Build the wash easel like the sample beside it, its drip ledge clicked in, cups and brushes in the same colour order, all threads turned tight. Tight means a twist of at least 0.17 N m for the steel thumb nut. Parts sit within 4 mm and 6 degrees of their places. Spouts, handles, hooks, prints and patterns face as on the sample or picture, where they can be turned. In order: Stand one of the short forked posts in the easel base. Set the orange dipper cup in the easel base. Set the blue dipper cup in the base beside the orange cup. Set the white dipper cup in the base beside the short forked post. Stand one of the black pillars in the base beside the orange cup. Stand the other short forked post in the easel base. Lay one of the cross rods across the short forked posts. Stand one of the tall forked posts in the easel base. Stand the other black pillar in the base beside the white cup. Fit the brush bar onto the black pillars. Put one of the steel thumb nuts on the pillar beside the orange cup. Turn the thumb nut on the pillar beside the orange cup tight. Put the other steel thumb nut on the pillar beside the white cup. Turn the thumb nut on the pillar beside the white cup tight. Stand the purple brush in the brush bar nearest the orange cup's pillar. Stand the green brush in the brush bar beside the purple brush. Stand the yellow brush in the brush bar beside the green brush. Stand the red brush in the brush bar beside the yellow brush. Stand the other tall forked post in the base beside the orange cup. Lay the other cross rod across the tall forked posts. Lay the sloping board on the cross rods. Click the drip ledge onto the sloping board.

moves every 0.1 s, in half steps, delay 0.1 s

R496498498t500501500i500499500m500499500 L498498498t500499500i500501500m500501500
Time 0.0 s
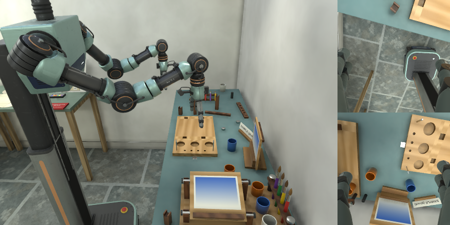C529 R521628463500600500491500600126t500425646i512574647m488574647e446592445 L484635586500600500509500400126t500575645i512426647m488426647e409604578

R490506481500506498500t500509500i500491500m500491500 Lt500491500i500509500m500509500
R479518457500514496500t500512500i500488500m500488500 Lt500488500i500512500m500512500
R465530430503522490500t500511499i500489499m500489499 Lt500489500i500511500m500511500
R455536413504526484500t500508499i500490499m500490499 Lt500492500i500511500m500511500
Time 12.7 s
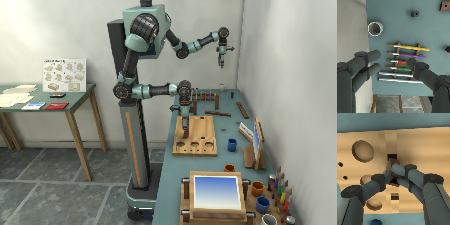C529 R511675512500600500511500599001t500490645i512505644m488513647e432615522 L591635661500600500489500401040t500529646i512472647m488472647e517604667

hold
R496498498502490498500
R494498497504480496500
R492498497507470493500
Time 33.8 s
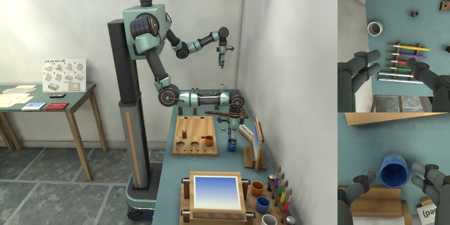C529 R569682486499600500517501599055t500464645i512535646m488536647e491617499 L591635661500600500489500401040t500529646i512472647m488472647e517604667

hold
hold
Rt500505500i500495500m500495500
hold
Rt500505500i500495500m500495500
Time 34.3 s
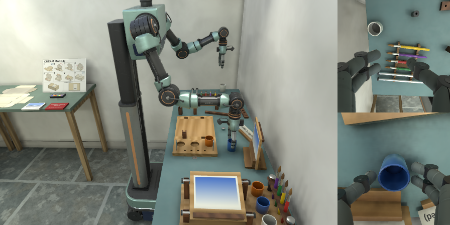C529 R569683486500600500517501599050t500466645i512533646m488534647e491617499 L591635661500600500489500401040t500529646i512472647m488472647e517604667

Rt500505500i500495500m500495500
Rt500505500i500495500m500495500
Rt500505500i500495500m500495500
Rt500501500i500499500m500499500
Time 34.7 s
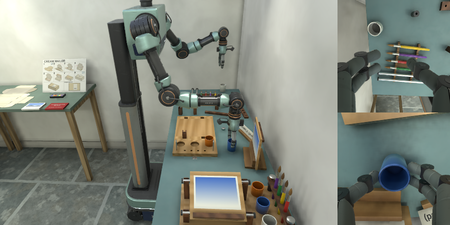C529 R569683486500600500517501599040t500471646i512528647m488528647e491617499 L591635661500600500489500401040t500529646i512472647m488472647e517604667

Rt500505499i500496499m500497499
Rt500510497i500493498m500493498
Rt500514496i500490498m500490498
Ri500490498
Ri500489498m500490498
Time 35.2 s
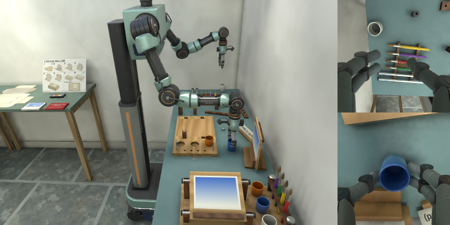C529 R569683486500600500517501599038t500472645i512528646m488527647e491617499 L591635661500600500489500401040t500529646i512472647m488472647e517604667

Rt500513496
hold
hold
R488470501
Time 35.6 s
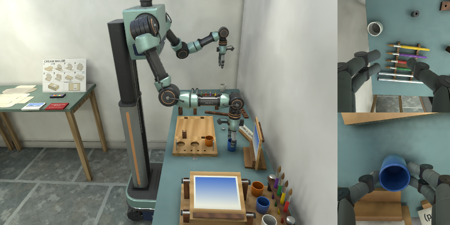C529 R569683486500600500517501599038t500472645i512528647m488527647e491617499 L591635661500600500489500401040t500529646i512472647m488472647e517604667

R476438502502502500500
R460414506502504500500
R445408509
R429412514500502500500
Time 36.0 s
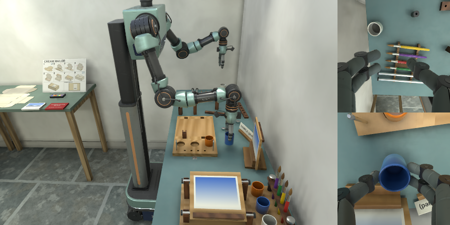C529 R564670487500600500519500598038t500472645i512528647m488527647e486618497 L591635661500600500489500401040t500529646i512472647m488472647e517604667

R415420516
R401448517500502502500
R393478519
R389512520502500502500
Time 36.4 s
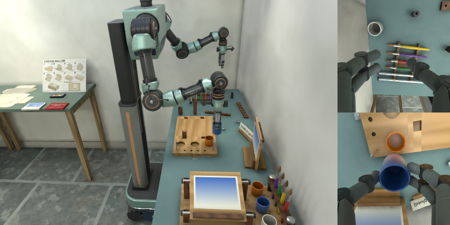C529 R546657490500600500520500598038t500472645i512528647m488527647e472619492 L591635661500600500489500401040t500529646i512472647m488472647e517604667

R395538519502498502500
R409562516502496502500
R423574515
R449572511
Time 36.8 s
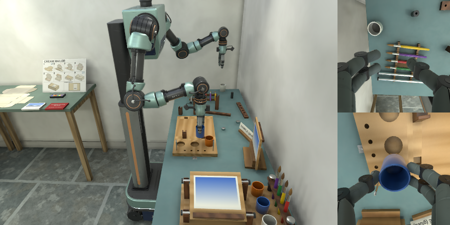C529 R526666494499600501518499598038t500472645i512528647m488527647e450617490 L591635661500600500489500401040t500529646i512472647m488472647e517604667

R474558504500498500500
R490534501
hold
hold
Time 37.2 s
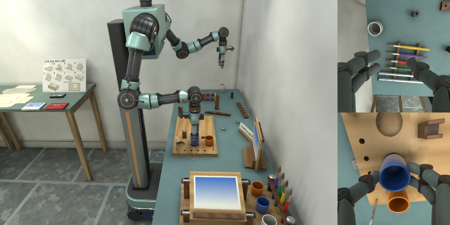C529 R521676495499600501517499599038t500472645i512528647m488527647e442616494 L591635661500600500489500401040t500529646i512472647m488472647e517604667

hold
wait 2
R500502500
R500506500500500502500
R500508500
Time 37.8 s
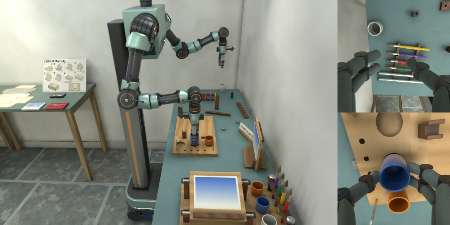C529 R521676495499600501517499599038t500472645i512528647m488527647e442617494 L591635661500600500489500401040t500529646i512472647m488472647e517604667

R498508498
R498512498
R498514500
R498516500
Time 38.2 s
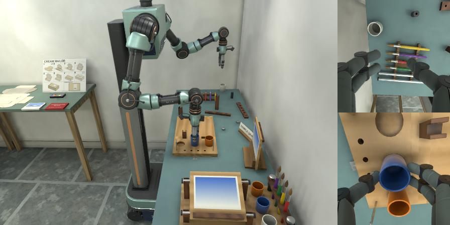C529 R522678495498600501517499599038t500472645i512528647m488527647e443617495 L591635661500600500489500401040t500529646i512472647m488472647e517604667

R498516500
hold
hold
R498500498
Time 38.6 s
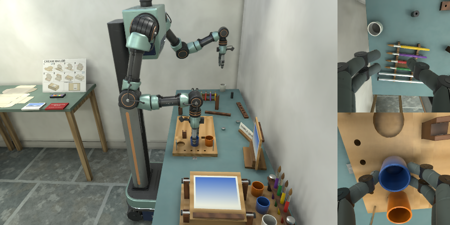C529 R521681495498600501517499599038t500472645i512528647m488527647e443617497 L591635661500600500489500401040t500529646i512472647m488472647e517604667

hold
Rt500509498i500492498m500492498
Rt500503499i500497499m500497499
R500498500t500499500i500501500m500501500
Rt500498500i500502500m500502500
R500496500t500497500i500503500m500503500
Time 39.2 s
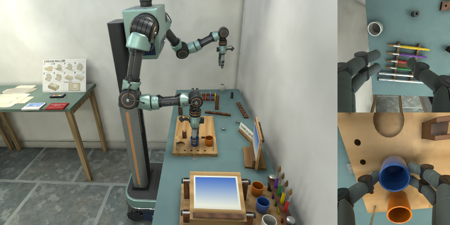C529 R522681495498600501517499599041t500471645i512529647m488528647e443617496 L591635661500600500489500401040t500529646i512472647m488472647e517604667

R498484498t500496500i500504500m500504500
R498470498t500495500i500505500m500505500
R498462498
R498464500i500502500
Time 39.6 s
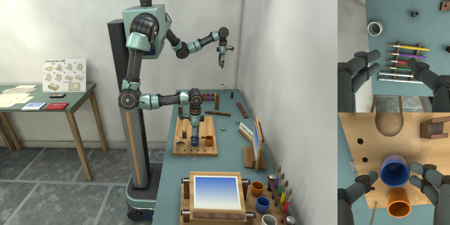C529 R522679495498600501517499599048t500467645i512533647m488532647e443617495 L591635661500600500489500401040t500529646i512472647m488472647e517604667

R498478500
hold
hold
hold
hold
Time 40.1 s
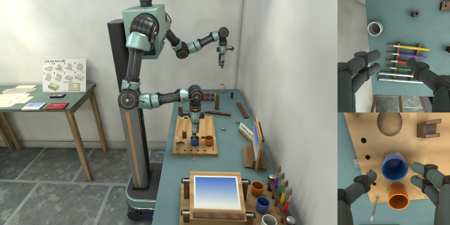C529 R522674495498600501517499599052t500465645i512534647m488534647e443616493 L591635661500600500489500401040t500529646i512472647m488472647e517604667

R498498498
hold
hold
hold
R524484494500500498500t500508500i500492500m500492500 L503520512500496500500t500508500i500492500m500492500
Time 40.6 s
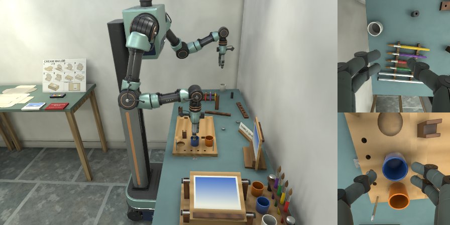C529 R522674494498600501517499599052t500465645i512534647m488534647e443616493 L591635661500600500489500401040t500529646i512472647m488472647e517604667

R551466485499500494500t500512500i500488500m500488500 L510546523500492500500
R578450479499500492500t500512500i500488500m500488500 L517570535500488500500i500494500m500494500
R590442478499500492500t500503499i500497499m500497499 L522582540500486500500
R596438475499500492500t500502500i500497500m500498500 L522588544500484500500
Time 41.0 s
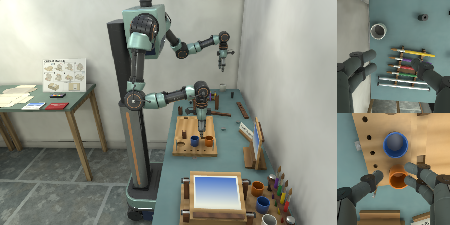C529 R530668492501600501517499599032t500475645i512524647m488524647e451618491 L593643665500600500494500400053t500536646i512465647m488465647e516605667

R594438476499500492500t500503499i500497499m500497499 L522588544500484500500
R592438476499500492500t500509498i500493499m500493499 L520588540502486498500
R590440476497500492500t500500501i500499500m500499500 L515586535502488498500
R576448479497500492500t500503500i500497500m500497500 L510572523500492498500
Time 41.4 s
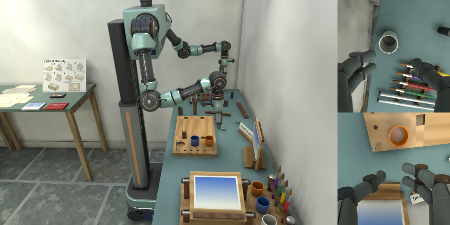C529 R553655486507600500517499599021t500481644i512519646m488519646e470618488 L599664674499600500506500400055t500537646i512465647m488465647e519604666

R561458485t500497502i500502501m500502501 L505558512500494498500
R531478491500500496500t500498501 L500530504
R510490497
hold
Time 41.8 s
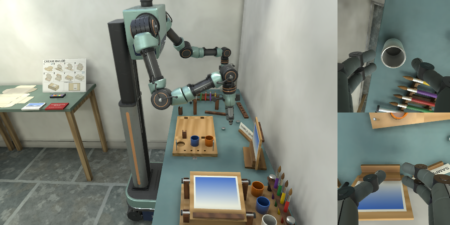C529 R564648484510599499517499599024t500479646i512520647m488520646e482616487 L600675677500600499509499400055t500537646i512465647m488465647e522603663

hold
hold
hold
L500498498
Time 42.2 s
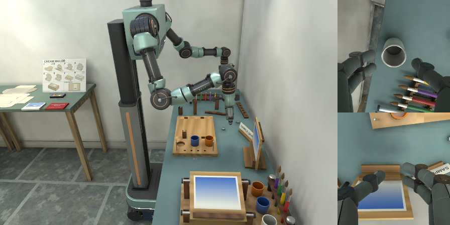C529 R564648484511599499517499599025t500478646i512521647m488521647e482616487 L600674677500600500509500400055t500537646i512465647m488465647e522603663

L500498498
R498498498
hold
hold
hold
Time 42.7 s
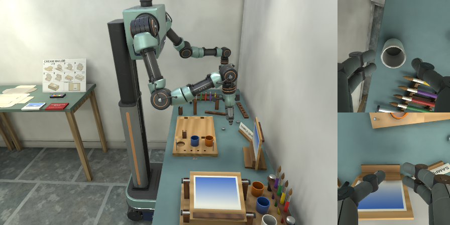C529 R564648484511599499517499599025t500478646i512521647m488521647e482616487 L600674677500600500509500400055t500537646i512465647m488465647e522603663

L496514498
L494532497
L496540496
L498536498
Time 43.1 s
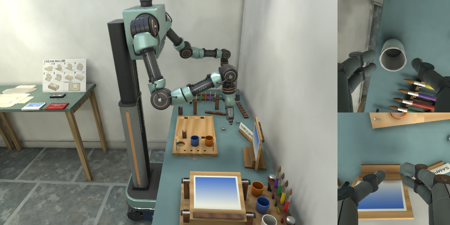C529 R564648484511599499517499599025t500478646i512521647m488521647e482616487 L599679676500600499509499400055t500537646i512465647m488465647e523603662

L498522498
hold
hold
hold
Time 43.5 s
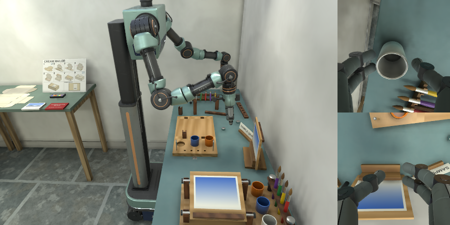C529 R564648484511599499517499599025t500478646i512521647m488521647e482616487 L600683676500600500509500400055t500537646i512465647m488465647e524603661

hold
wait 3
Lt500495500i500505500m500505500
hold
Lt500495500i500505500m500505500
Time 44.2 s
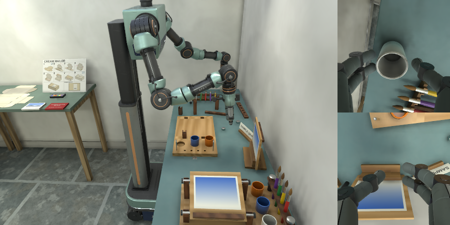C529 R564648484511599499517499599025t500478646i512521647m488521647e482616487 L600683676500600500509500400053t500536646i512466647m488466647e524603661

Lt500495500i500505500m500505500
Lt500495500i500505500m500505500
Lt500494500i500505500m500505500
Lt500497499i500502499m500502499
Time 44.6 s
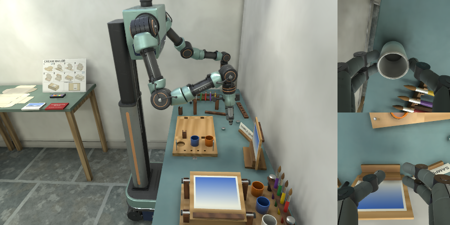C529 R564648484511599499517499599025t500478646i512521647m488521647e482616487 L600683676500600500509500400041t500530646i512472647m488472647e524603661

Lt500492498i500505499m500505499
Lt500487496i500509498m500509498
Lt500486496i500510498m500510498
L498496500t500486496i500511497m500511497
hold
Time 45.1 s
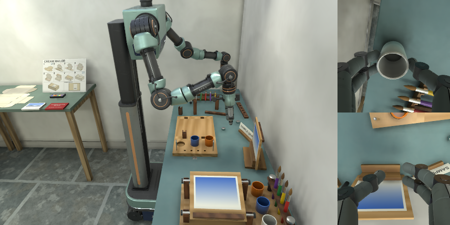C529 R564648484511599499517499599025t500478646i512521647m488521647e482616487 L600683676500600500509500400039t500528645i512472646m488472646e524603661

hold
R496488496492514497500 L484476495498492502500
R495476492481530492500 L465452489496486504500
R493466491473544488500 L436440480494480505500
R491460489471548485500 L413442472493478507500
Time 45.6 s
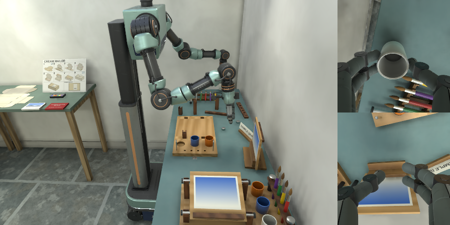C529 R564645482513599490530506595025t500478646i512521647m488521647e482617490 L595677675498600498516498401039t500528645i512472646m488472646e520605663

R491458487468550481500 L401446467493478509500
R493460485468548477500 L399446465493478509500
R495464486468544475500 L396454461491478511500
R495462484467542473500 L392460461489480511500
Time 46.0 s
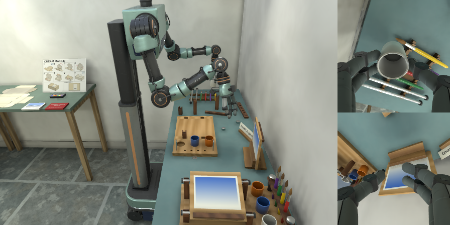C529 R563637479519591463562518576025t500478646i512521647m488521647e481620503 L576666668495600493531495405039t500528645i512472646m488472646e501608673

R493460485469538471500 L392470461491484511500
R490460483471534466500 L390478462491486511500
R490456481476526458500 L388488460491486511500
R488452477482518451500 L388496460491488511500
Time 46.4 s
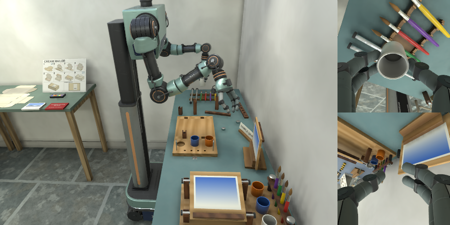C529 R562630476524578443581516556025t500478646i512521647m488521647e478622520 L556661661490599487541492409039t500528645i512472646m488472646e484603685

R488454477485510449500 L386498458491490511500
R490462481486504453500 L388498458491490511500
R491468485484498457500 L390498458491490511500
R491472487482494459500 L390500460491492511500
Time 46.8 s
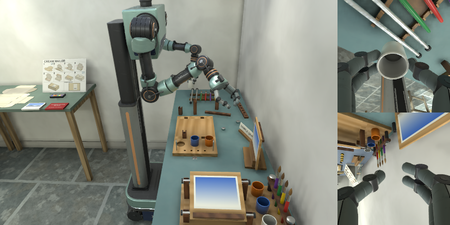C529 R560619472544557431587491548025t500478646i512521647m488521647e467622525 L531661651483597480549490413039t500528645i512472646m488472646e471592696

R491474489481492462500 L388498460491492511500
R491478491479494464500 L388498460493490511500
R489478493477494464500 L388498458493488511500
R488480495477496462500 L392498459493488511500
